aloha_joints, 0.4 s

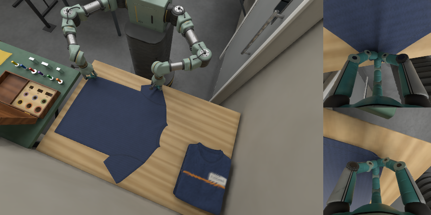R joints 94 36 -102 78 -114 97 27, 583 -250 819, 0 0 -100, -97 25 0, 0, tips 0 -6 141, 7 2 143, -8 0 142. L joints 91 49 -95 109 -124 103 -45, 471 246 820, 0 0 -100, 30 -96 0, 0, tips 0 9 143, 7 -3 143, -7 -3 142. Torso joints 255. Base. Camera 956 416 1822, -32 -8 -94, -36 93 4
[1.581, 0.852, -1.654, 1.905, -2.158, 1.805, -0.782, 0.00, 0.000, 0.009, 0.143, 0.007, -0.003, 0.143, -0.007, -0.003, 0.142, 1.649, 0.632, -1.785, 1.368, -1.995, 1.698, 0.463, 0.00, 0.000, -0.006, 0.141, 0.007, 0.002, 0.143, -0.008, 0.000, 0.142, 0.255, 0.000, 0.000, 0.000]

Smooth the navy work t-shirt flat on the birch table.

[1.635, 0.855, -1.645, 1.912, -2.131, 1.852, -0.803, 0.12, 0.000, -0.010, 0.131, -0.018, 0.010, 0.122, 0.018, 0.010, 0.122, 1.693, 0.635, -1.787, 1.375, -1.984, 1.738, 0.445, 0.13, 0.000, 0.010, 0.131, -0.019, -0.010, 0.122, 0.018, -0.011, 0.123, 0.255, 0.000, 0.000, 0.001]
